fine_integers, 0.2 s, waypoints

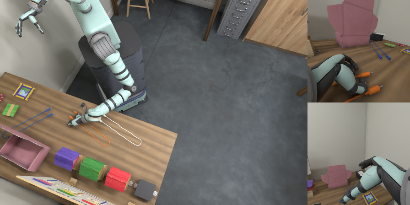R 355 68 442, 20 75 -63, 96 -4 26, 81, tips 13 -10 103, 18 89 104, 3 90 105. L 413 386 16, 31 -70 -64, -91 -41 0, 16, tips 14 -19 90, 14 -60 91, 5 -36 63. Base. Camera 134 970 1210, -18 -34 -92, -89 46 0
35467,6847,44224,-17139,-18479,-10671,8060,1259,-1032,10330,1784,8896,10429,338,8961,10529,41338,38582,1582,20920,-13518,9748,1619,1383,-1917,9015,1396,-5971,9131,508,-3620,6257,0,0,0

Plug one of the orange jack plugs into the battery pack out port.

35448,6891,44229,-17134,-18481,-10688,8060,1258,-1031,10331,1784,8896,10429,337,8961,10529,41607,37888,557,20912,-13515,9746,1614,1377,-1897,9022,1411,-5941,9122,507,-3613,6259,1,1,1
